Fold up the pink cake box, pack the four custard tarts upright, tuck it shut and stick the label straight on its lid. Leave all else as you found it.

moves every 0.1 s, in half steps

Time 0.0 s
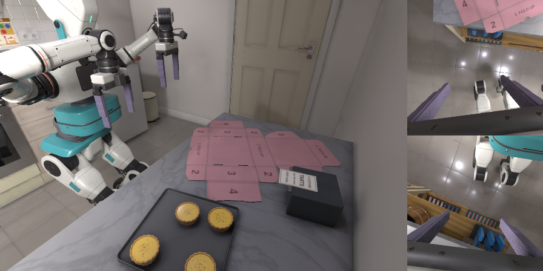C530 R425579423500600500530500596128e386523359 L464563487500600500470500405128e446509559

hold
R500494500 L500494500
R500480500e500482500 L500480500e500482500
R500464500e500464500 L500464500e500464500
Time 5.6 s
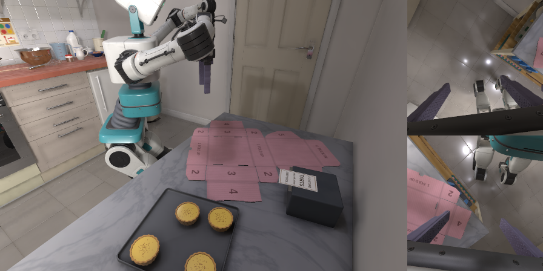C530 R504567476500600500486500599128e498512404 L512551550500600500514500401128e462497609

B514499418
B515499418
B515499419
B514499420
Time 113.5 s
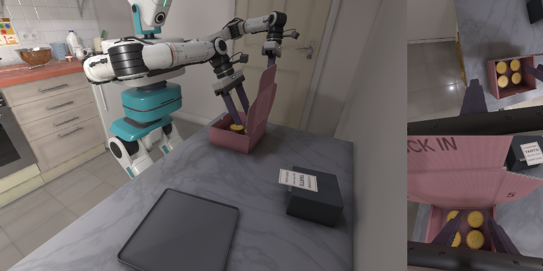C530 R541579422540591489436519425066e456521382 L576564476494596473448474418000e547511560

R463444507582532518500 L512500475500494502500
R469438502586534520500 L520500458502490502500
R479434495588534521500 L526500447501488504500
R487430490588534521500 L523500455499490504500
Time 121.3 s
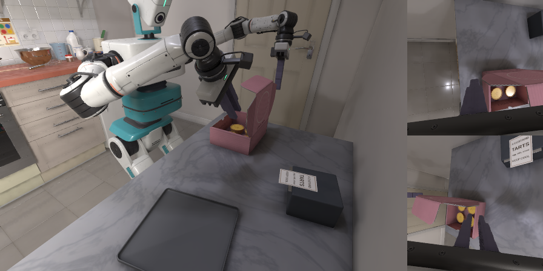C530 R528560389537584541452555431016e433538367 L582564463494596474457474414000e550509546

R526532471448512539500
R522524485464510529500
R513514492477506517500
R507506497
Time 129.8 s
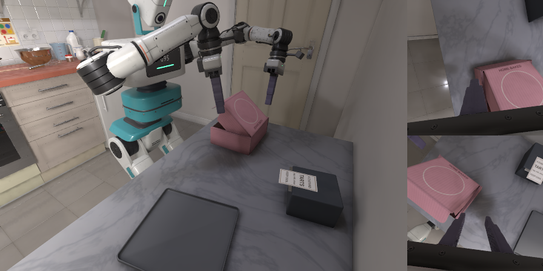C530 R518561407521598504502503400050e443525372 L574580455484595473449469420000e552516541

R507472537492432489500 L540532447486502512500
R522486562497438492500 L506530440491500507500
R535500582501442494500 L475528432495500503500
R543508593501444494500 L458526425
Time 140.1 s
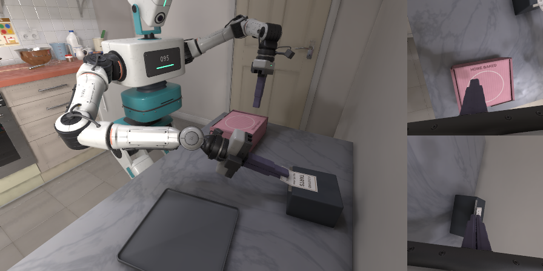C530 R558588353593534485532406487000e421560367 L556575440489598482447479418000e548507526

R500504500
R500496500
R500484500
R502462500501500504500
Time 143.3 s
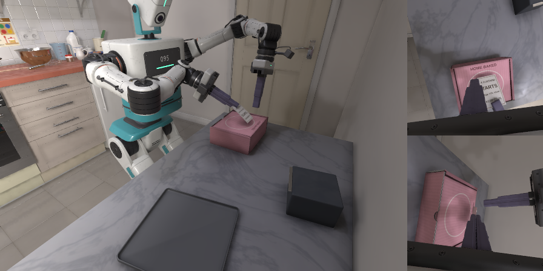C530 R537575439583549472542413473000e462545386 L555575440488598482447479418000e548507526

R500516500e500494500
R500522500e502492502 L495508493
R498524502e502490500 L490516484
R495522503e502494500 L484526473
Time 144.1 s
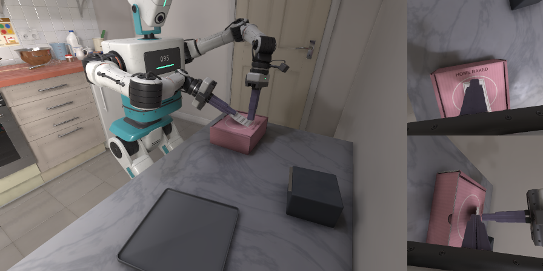C530 R535584441583548472542413473000e463542387 L549586430488598483447479418000e548510517

R495514503e504490503 L490526484
R498506502e502494502 L497520493
Re502494502 L500516500
L500510500
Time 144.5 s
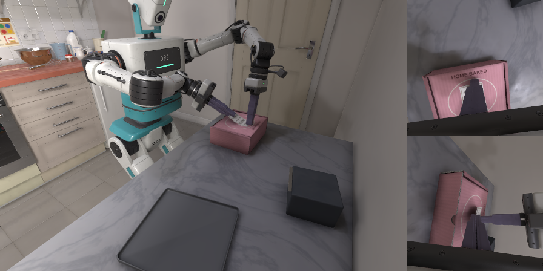C530 R535585441583548472542413473000e464540387 L548589429489598482447479418000e548511515

hold
hold
R500500500500500502510
hold
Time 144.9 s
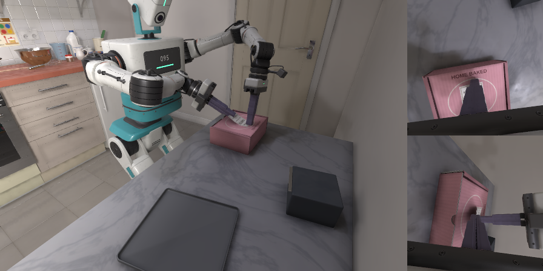C530 R535585441582549472542413473000e464540387 L548589429489598482447479418000e548512514

hold
hold
R498500502
hold
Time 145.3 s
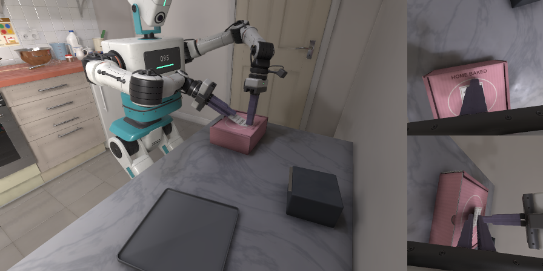C530 R534585441582549472542413474010e464540387 L548589429489598482447479418000e548512514

hold
hold
hold
R495498503502500500500
R487494508504500503500e504482503
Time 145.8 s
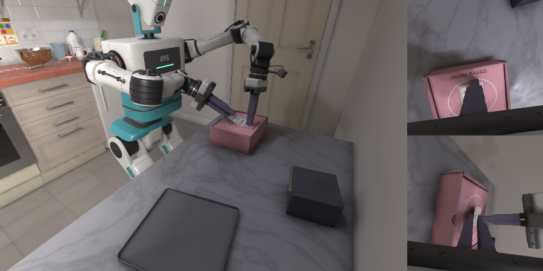C530 R534585441582549472542414473010e464540387 L548589429489598482447479418000e548512514

R480490511503500505500e507464509
R476484511503500507500e505450507 L500506502
R469476502506500513500e491444495 L500496502
R463468491510500518500e473454478 L495488505
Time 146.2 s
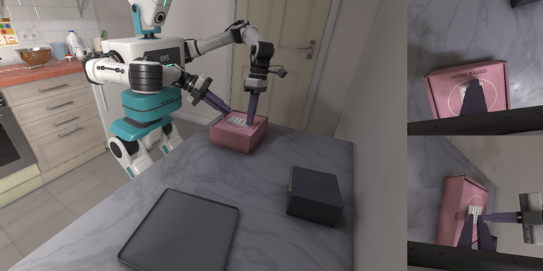C530 R528581443579555474547417470010e464530388 L548589429489598482447479418000e548511515

R460462482512500518500 L480486513
R463462479512500518500 L467490520
R472472482510500514500 L471502518
R483484490507500509500 L482512512
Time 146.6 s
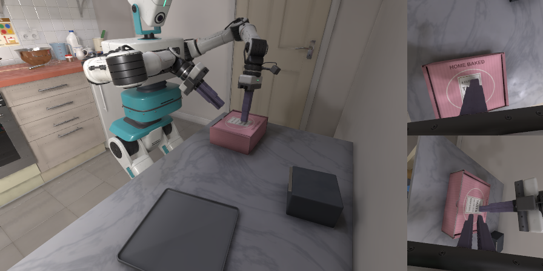C530 R520573439572566479557427463010e455524380 L542587432489598482447479418000e548509518

R493494495 L493516507
L498514502
L498498502
R502500500 L493488503
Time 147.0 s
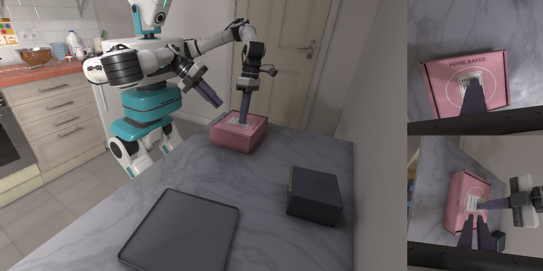C530 R519572439571568480559428463010e454524379 L541589433489598482447479418000e548509519

L480486511
L469490520e495480518
L471502518
L482514512
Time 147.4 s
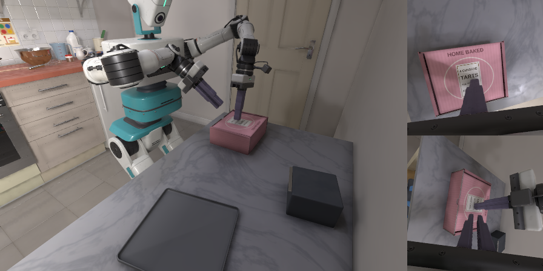C530 R520572439571568480558428463010e454524379 L536587436489598482447479418000e548506522

L493518505
L498516500
hold
L500508500
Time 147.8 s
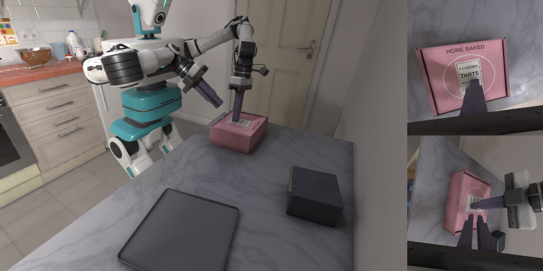C530 R520572439571568480558428463010e454524379 L535589437489598482447479418000e548507522

hold
hold
R501490496500500500540 L500498500500500500540
R499474492500500500540 L500486500500500500540
R496454487500502500540 L502462502500500500540
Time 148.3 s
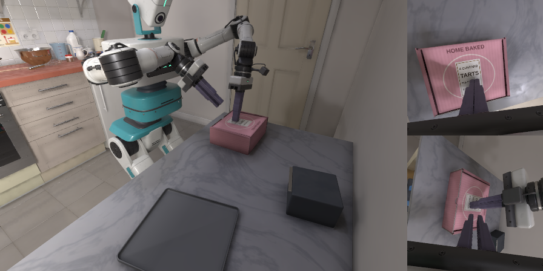C530 R520570438571568480558428463010e453523379 L535588437489598482447479418010e548507523

R494442483500502502540 L507440507500500500540
R496450485500500502540 L519434525500500500538
R499466490500500500540 L529438540
R501484496 L535440551e497482552
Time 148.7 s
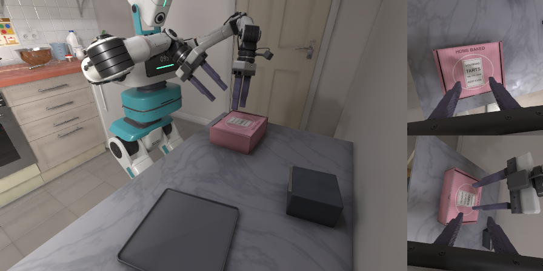C530 R519559435570568480559428462070e448518377 L539575442489598482447479418070e547503529

L539440554e495482552
R500500500 L535446549e495488546
L529456540e495492536
L522470529
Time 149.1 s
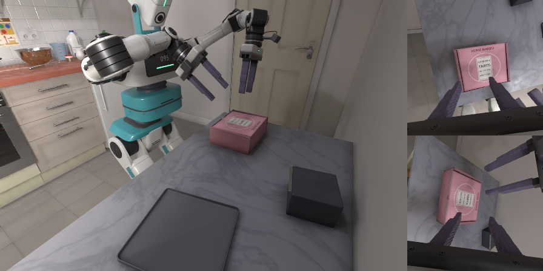C530 R519559435570568480559428462069e448517377 L546563453489598482447479418070e546500540

L514482518
L505492507
hold
L500500500
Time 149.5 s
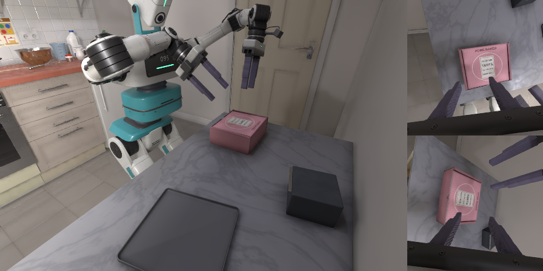C530 R519559435570568479559428462069e448517377 L548560455489598482447479418070e546500542

hold
hold
hold
hold
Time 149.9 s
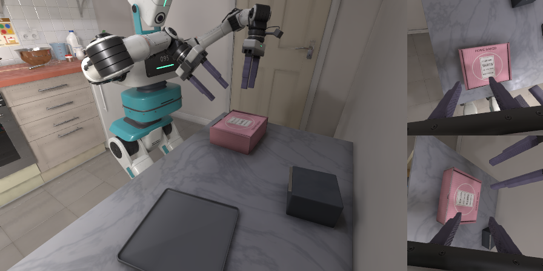C530 R519559435570568479559428462069e448517377 L548560455489598482447479418070e546500542

hold
hold
hold
hold
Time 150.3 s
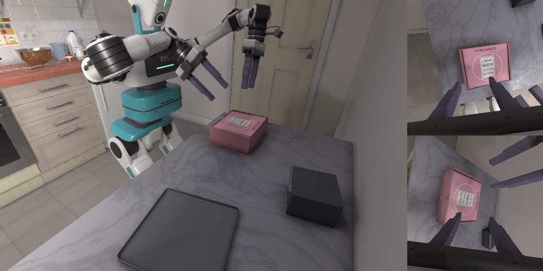C530 R519559435570568479559428462069e448517377 L548560455489598482447479418070e546500542

done
